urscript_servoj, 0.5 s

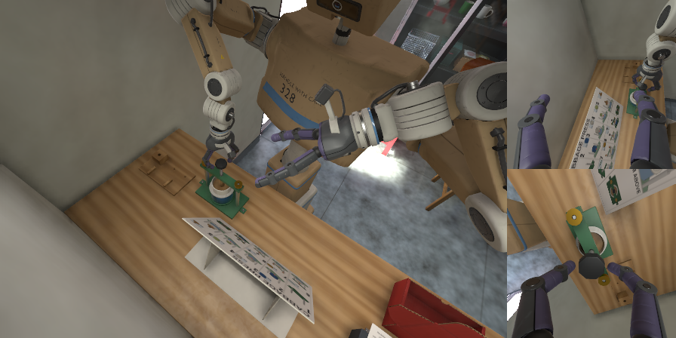R joints 121 2 -130 112 -44 16 -149, 333 -113 235, 0 0 -100, 96 -27 0, 49, tips 0 -33 146, 0 33 146. L joints 105 44 -47 123 -83 6 -159, 406 131 559, 54 -61 -58, -83 -49 -26, 126, tips 0 75 146, 0 -74 147. Torso joints 668. Base. Camera 648 287 902, -46 -37 -81, -71 69 9
servoj([2.1156, 0.0385, -2.2691, 1.9497, -0.7735, 0.2817, -2.6079]) # right
rq_move(155) # right
set_thumb([0.000, -0.033, 0.146]) # right
set_index([0.000, 0.033, 0.146]) # right
servoj([1.8295, 0.7727, -0.8248, 2.1549, -1.4489, 0.1100, -2.7685]) # left
rq_move(0) # left
set_thumb([0.000, 0.075, 0.146]) # left
set_index([0.000, -0.074, 0.147]) # left
set_torso([0.668])
set_base([0.000, 0.000, 0.0000])

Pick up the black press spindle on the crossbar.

servoj([2.1173, 0.0332, -2.2737, 1.9453, -0.7686, 0.2866, -2.6539]) # right
rq_move(175) # right
set_thumb([0.000, -0.027, 0.146]) # right
set_index([0.000, 0.027, 0.146]) # right
set_base([0.000, 0.000, -0.0001])
